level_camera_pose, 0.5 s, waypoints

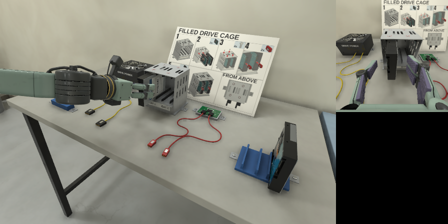R -83 255 576, 46 34 82, 87 0 -49, 73. Base. Camera 368, 2 51 86, 100 -4 0
R479564394546534582587500451073 B500500500

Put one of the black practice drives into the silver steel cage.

R481565398547534582587500451038
